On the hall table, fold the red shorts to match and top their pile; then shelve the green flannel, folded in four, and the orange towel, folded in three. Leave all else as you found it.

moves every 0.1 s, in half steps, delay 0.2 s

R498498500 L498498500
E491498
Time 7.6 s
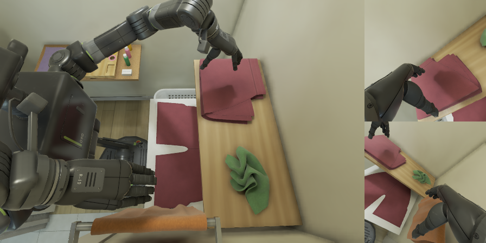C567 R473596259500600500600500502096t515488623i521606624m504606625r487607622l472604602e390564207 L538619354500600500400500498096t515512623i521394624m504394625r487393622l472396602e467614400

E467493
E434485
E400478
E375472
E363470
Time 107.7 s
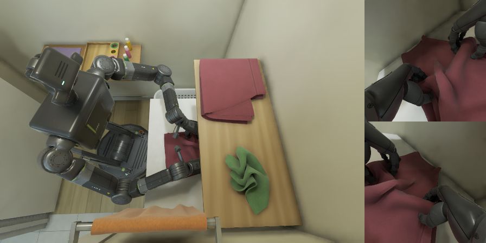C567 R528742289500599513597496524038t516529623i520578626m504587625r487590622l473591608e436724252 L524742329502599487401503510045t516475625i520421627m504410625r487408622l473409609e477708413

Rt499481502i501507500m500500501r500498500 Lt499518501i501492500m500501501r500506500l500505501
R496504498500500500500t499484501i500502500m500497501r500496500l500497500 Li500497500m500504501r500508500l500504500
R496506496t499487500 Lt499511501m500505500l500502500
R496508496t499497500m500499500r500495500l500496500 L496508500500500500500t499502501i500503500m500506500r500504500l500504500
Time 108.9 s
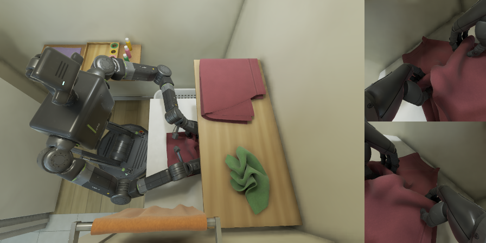C567 R528743290503599514597494524017t517541619i521568624m505577624r488575621l472577609e435725252 L524743329505599487401506510019t516462620i521433624m504422625r488425622l472423609e477708413

Rm500493499l500496500 Lt501492498i500508499m500509499r500505500
R498510498t500508497i500493498m500493499r500496500l500497500 L496510500500498500500t501491497i500509498r500504500l500504500
R496510498500502502500t500509497i500492498m500492499r500496500l500496500 Lt501490497m501508499r500504500l500503500
R496510498r500496500 L494510501t501489496i499510497m501508498l500503500
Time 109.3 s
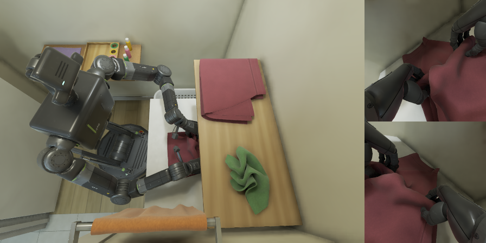C567 R528743290503599514597493525010t517543620i520564624m505571624r488569622l472570609e435725252 L524743329505599487401507509012t516459620i521436624m504428625r488433622l472431609e477709413

R496512496t500509497 Lr500503500
R496512496500500502500t500510496i500491498m500493499r500497500l500498500 Lm500507498r500503500l500502500
Rr500497500 Lt501489496
Li500511498m500506499
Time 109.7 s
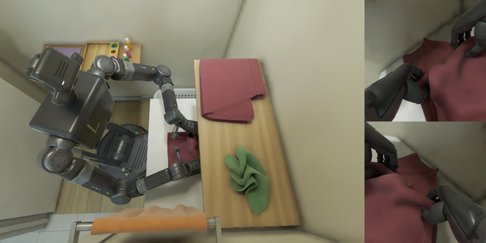C567 R528743290504599514597492524008t517543620i521564624m505569624r488566622l472567609e434725252 L524743329507599487401508509009t516458620i520436624m504432624r488436622l472434609e477709413

Rt500511496i499491497m500492498r500497500l500499500 Lt501488495i500511497l500501500
Li500512497m500505499r500503500l500502500
Ri500490497r500497499l500499500 Lt501487495i500513496m500505499
Rt500512495i500490497r500497499
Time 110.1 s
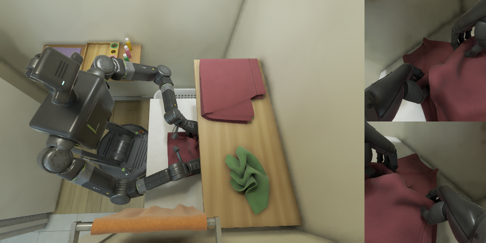C567 R528742290505599514597492524007t517543620i520563624m504568625r488565622l472565609e434725252 L524743329507599487401508509007t516458621i521436625m504435624r488437622l472437609e477709413

R496512496 Lm500505499r500503499l500501500
hold
Lt501486494l500501500
Rr500497500l500499500 Li499513496m500505498r500503500
R496510496 L494510501500500502500
R496504496500500500500 L494504501500500500500
R495498494500500496500 L494496503502500496500
R495486494499502492500m500493498 L494484505501500492500
R495472494499502488500i500489497 L496472504501500488500m500505499l500501500
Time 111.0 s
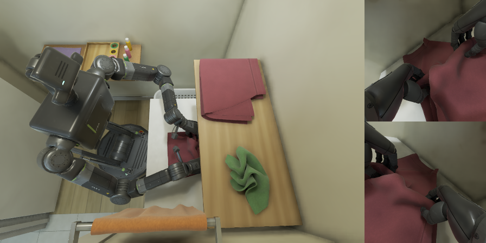C567 R528742290505599514597492524007t517544620i521564624m504567625r487564622l472563609e434725252 L524742329507599487401508509007t516458621i521436625m504436624r488438622l472438609e477709414

R497460494501500484500t500512495 L498460504501500484500i499514496r500502499
R497454492500500480500t500513495r500498499l500499500 L499454506500500480500
R499452492500500480500i499488497m500495499 L499454506500500480500t502485494m501505498
R501454494500502480500r500497499 L500456504500500480500i500514495r500502500l500501500
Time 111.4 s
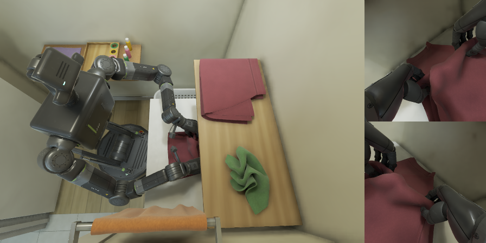C567 R528738289513598514596484524005t517544621i521564625m504564624r487563622l472563609e432726251 L524738329515598487402516509006t516458621i521437625m504437625r488440622l472439609e477708415

R503454494500502478500t500513494i499487496l501499500 L502456504502500478500t501484494i500515495m500505498
R503458494500500478500t500514494i500486496m500494498r500497500l501498500 L502458504502498478500e506488503
R503458494500500478500 L502460504502498478500m500506498
R506462495502500478500l500499500 L506462503502500478500r500502500l501501500
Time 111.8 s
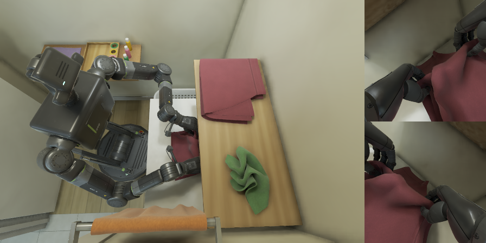C567 R529728289529595514592469524004t518544621i521564625m504563625r487561622l472562609e429727249 L525728330531594487406532510005t517457622i522437626m504437625r488441622l472440609e477706416

R510462497502500476500t500515494m500494498r500498500l500499500 L508464503502500478500t500484493i498516495
R512464497500502476500i499485495 L512464503500500476500
R516464497500502476500 L514466503500500476500m500507498l500501500
R516464497500500476500t499515493m500493497r500498499l500499500 L516466505502500476500r500502499
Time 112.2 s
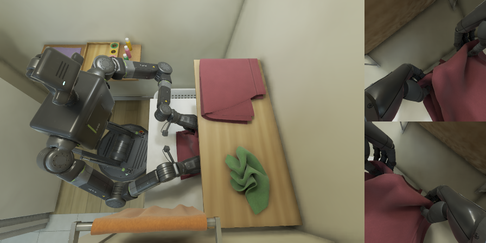C567 R531722289541590515587457524004t518544621i522564626m504563625r487560622l473561609e428728249 L527721330543589488411544510005t518457622i522436626m504437625r487442622l473441609e478705416

R518466496500500476500 L518466502502498476500i500517494
R520466496500500476500 L520466502500498476500t500483492l500501500
R522468496502502476500 L520468502500500476500e504490504
R522466498502502476500 L522468504502500476500
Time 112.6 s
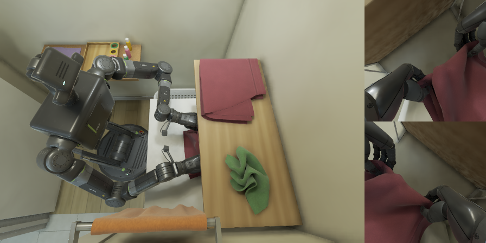C567 R535715289555582515579443524004t519545621i522564626m504562625r487559622l473559609e427729249 L531715330557581488419558510005t518457622i521436626m504438625r487443622l473441609e478704416

R522466498502502476500t499515493 L522468504502500476500
R524466498500500476500 L524466502500500478500
R526466498500500478500 L526466502500500478500
R528468497500500478500 L528468501500500478500m501507497
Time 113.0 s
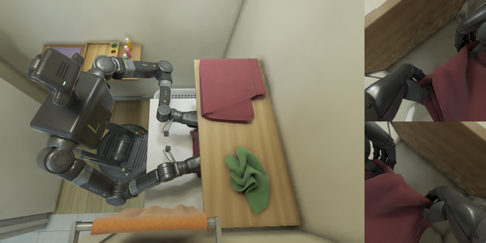C567 R540708289567573516569431523004t519545621i522564626m504562625r487558622l473559609e428729251 L536708330569571488429570510004t518457622i522436626m504438626r487443622l473442609e479703417

R528470497500500480500 L526472504500500480500
R524474498500500482500 L522476502501500484500
R518478498501502486500 L518480502501498488500
R512484497501502490500 L512486501499498490500
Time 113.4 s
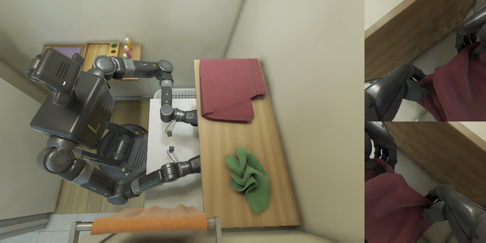C567 R546702289577561516557422524003t519545621i522565626m504562625r487558622l473559609e431728252 L542702330579560488441580510004t518456621i522436626m504438626r487443622l473442609e479702417

R506488497 L506490501499500494500
Lt500484493
R500496498 L500496502
hold
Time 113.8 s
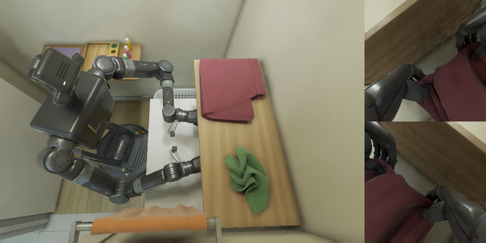C567 R549700289581557516553418523003t519545621i522565626m504562625r487558622l473559609e432728253 L545699330582556488445583510004t518456621i522436626m504438626r487443622l473442609e480702417

hold
hold
hold
hold
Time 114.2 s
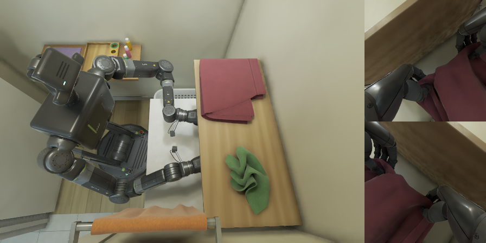C567 R549700289581557516553418523003t519545621i522565626m504562625r487558622l473559609e432727253 L545699330582556488445583510004t518457622i522437626m504438626r487443622l473442609e480702417

hold
hold
hold
hold
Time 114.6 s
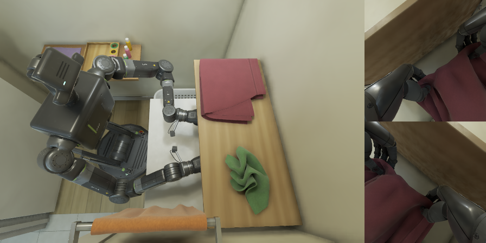C567 R549700289581557516553418523003t519545621i522565626m504562625r487558622l473559609e432727253 L545699330582556488445583510004t518457622i522437626m504438626r487443622l473442609e480702417

hold
hold
hold
hold
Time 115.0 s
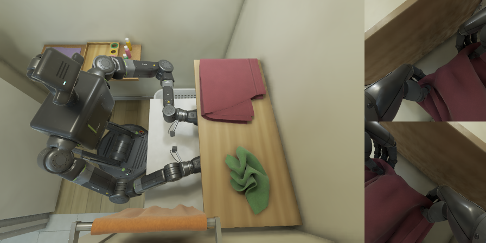C567 R549700289581557516553418523003t519545621i522565626m504562625r487558622l473559609e432728253 L545699330582556488445583510004t518457622i522437626m504438626r487443622l473442609e480702417

hold
hold
hold
hold
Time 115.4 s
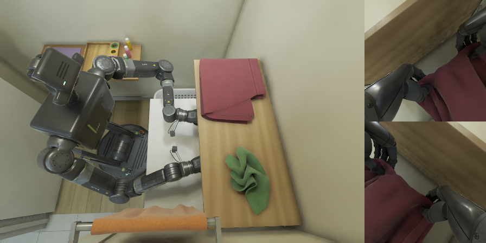C567 R549700289581557516553418523003t519545621i522565626m504562625r487558622l473559609e432728253 L545699330582556488445583510004t518457622i522437626m504438626r487443622l473442609e480702417

hold
hold
hold
hold
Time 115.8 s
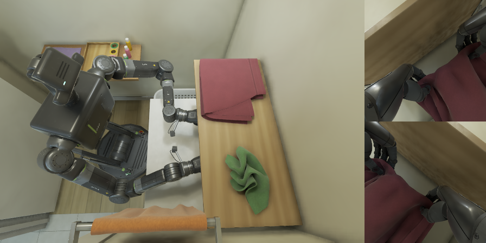C567 R549700289581557516553418523003t519545621i522565626m504562625r487558622l473559609e432728253 L545699330582556488445583510004t518457622i522437626m504438626r487443622l473442609e480702417

hold
Le504490502
Le512470503
Le520448504
Le524436504
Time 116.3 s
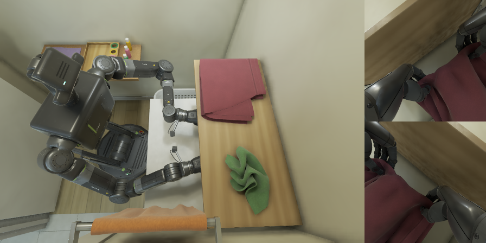C567 R549700289581557516553418523003t519545621i522565626m504562625r487558622l473559609e432728253 L545699330582556488445583510004t518457622i522437626m504438626r487443622l473442609e480701417

Le524432500
Le522432496
Le521430492
Le519432490
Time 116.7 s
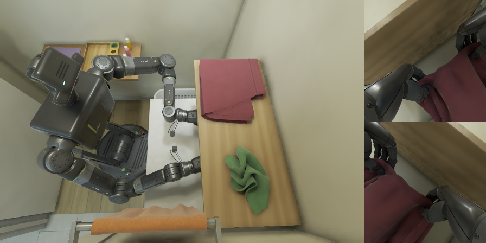C567 R549700289581557516553418523003t519545621i522565626m504562625r487558622l473559609e432727253 L545699330582555488446583510004t518457622i522437626m504438626r487443622l473442609e484690418

Le517432486
Le514430481
Le510442483
hold
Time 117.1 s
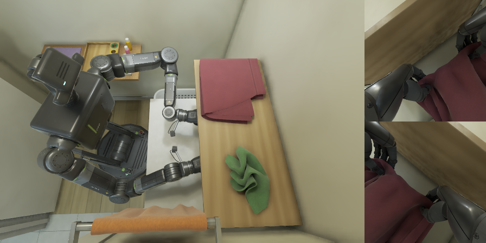C567 R549700289581557516553418523003t519545621i522565626m504562625r487558622l473559609e432728253 L545699330582555488446583510004t518457622i522437626m504438626r487443622l473442609e489672415

hold
hold
hold
hold
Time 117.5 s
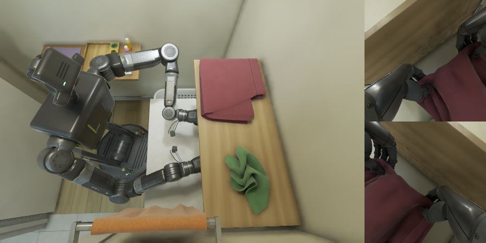C567 R549700289581557516553418523003t519545621i522565626m504562625r487558622l473559609e432728253 L545699330582555488446583510004t518457622i522437626m504438626r487443622l473442609e489669414

hold
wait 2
R494498497 L492498501
R486500497 L484500499
R478502496 L476504500
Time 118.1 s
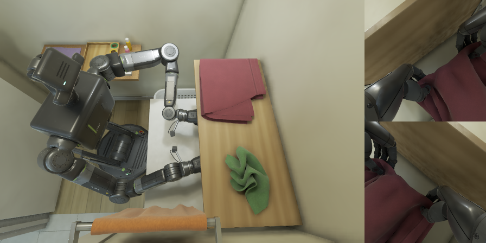C567 R549700289581557516553418523003t519545621i522565626m504562625r487558622l473559609e432728253 L545699330582556488445583510004t518457622i522437626m504438626r487443622l473442609e489668414

R474504496 L472506499
R468508497 L466510499e501506492
R462510498 L460512500
R459514496 L458514498
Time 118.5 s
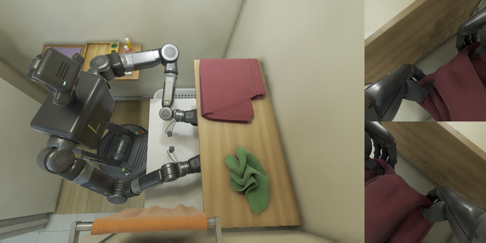C567 R545701289581557516553418523003t519545621i522565626m504562625r487558622l473559609e429730253 L541701330582555488445583510004t518457622i522437626m504438626r487443622l473442609e489670414

R459514496 L458516498
R460514498 L460514500500500502500
R460514498500500502500 L460514500500500504500
R462516498501500506500 L460514500500500504500e501510492
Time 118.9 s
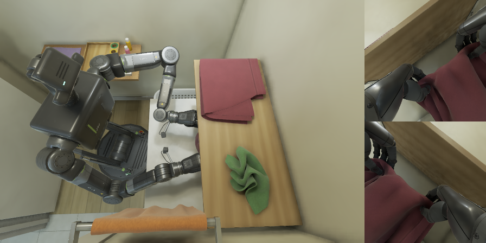C567 R537704289581557516553418523003t519545621i522565626m504562625r487558622l473559609e422733252 L533704330582556488445583510004t518457622i522437626m504438626r487443622l473442609e489672413

R462516498499500508500 L460516500501500506500e501510490
R462518499499500508500 L462518499501498506500e501512490
R462518499499500506500 L462518499499498508500e501516492
R462520498501500506500 L462518501499500508500e499516492
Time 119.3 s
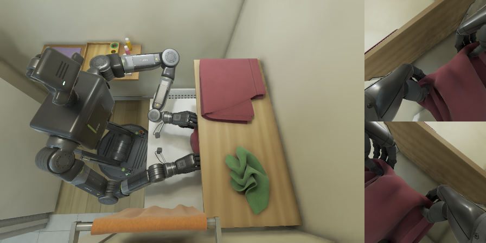C567 R530708289579560516556420524003t519545621i522565626m504562625r487558622l473559609e416736251 L525708330580559488442581511004t518457622i522437626m504438626r487443622l473442609e489674412

R462520498501500508500 L462520501501500508500e499516494
R464518499501500508500 L464520501501500506500e499516490
R464520499499500508500 L464520499501500506500e501516490
R466522499499500508500 L464520501499500508500e499520490
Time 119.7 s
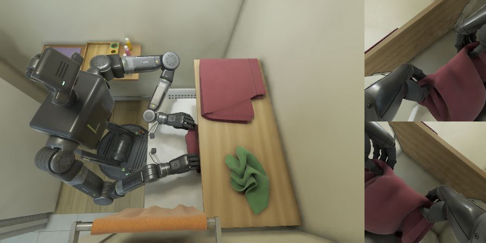C567 R522712289575564516560423523003t519545621i522565626m504562625r487558622l473559609e409738250 L518712330577563488438578510004t518457622i522437626m504438626r487443622l473442609e489678410

R466522499499500510500 L464520501499500510500e499518492
R466520499499500510500 L466520501499500510500
R466520499501500510500 L466522501501500510500
R466524499501500510500 L466522501501500510500
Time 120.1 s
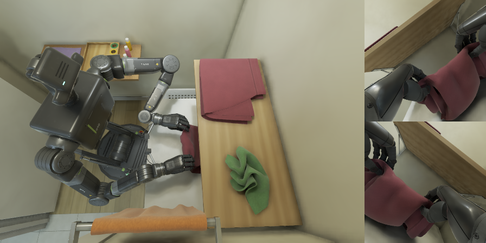C567 R514718289571569515565428524004t519545621i522565626m504562625r487558622l473559609e402740249 L510718330572568488433573510005t518457622i522437626m504438625r487443622l473442609e489682408

R466524499499500510500 L466522501499500510500t500483492
R468524499499500510500 L468524501499498510500
R468524499499500510500 L468524501499500510500e497518488
R470526499499500512500 L468524501501500510500e497516488
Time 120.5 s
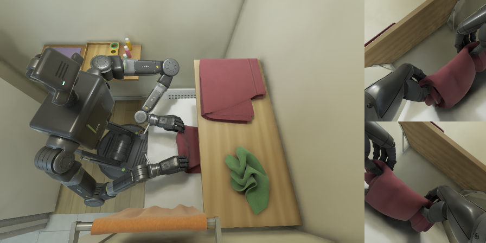C567 R508722289567573516569432524004t519545621i522564626m504562625r487558622l473559609e397741249 L504722330568572488428569510005t518457622i522437626m504438625r487443622l473442609e489686407

R470526501499500512500 L468526501501500510500e497518490
R470526501499502512500 L468526501499500512500
R470528499499502514500 L470526501499500514500
R472526499499500514500 L472526501499500514500
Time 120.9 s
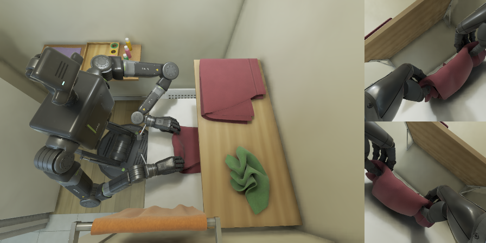C567 R502729289560579515575438524004t519545621i522564626m504562625r487558622l473559609e391741248 L497729330562578488423563510005t518457622i522437626m504439625r487443622l473442609e488691404

R474528500499500514500 L472528501499500514500
R476526500499500514500 L476526502499500514500
R480522500501500512500 L480522502499500512500
R484516499501500508500 L484516501501500508500e498508496
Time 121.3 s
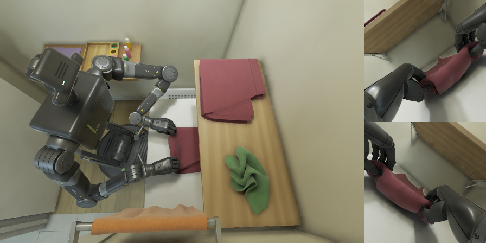C567 R497734289553584515580445524004t519545622i522564626m504562625r487558622l473559609e388741248 L492734330555583487418556510005t518458622i522437626m504439625r487443622l473442609e487694404

R490512499501500506500 L488512501501500506500r500502500e499504494
R494504499 Lt500482492e500500498
L496502502
hold
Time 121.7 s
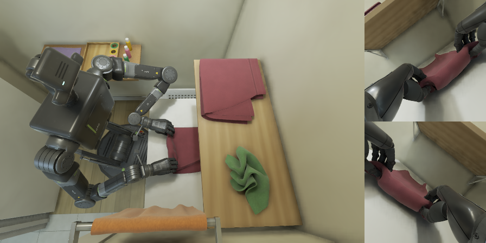C567 R494738288548586515583450524004t519545622i522564626m504562625r487558622l473559609e385741247 L489738330550586487415551510005t518458622i522437626m504439625r487444622l473442609e486697404

hold
R500498500i498484495 Li499517494
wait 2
Rr501498500 Ll500501500
hold
R500492500 L498492500e491510509
R500480500e502484498 L498482500e472526523
R500466500e500468496 L498468502e455528534
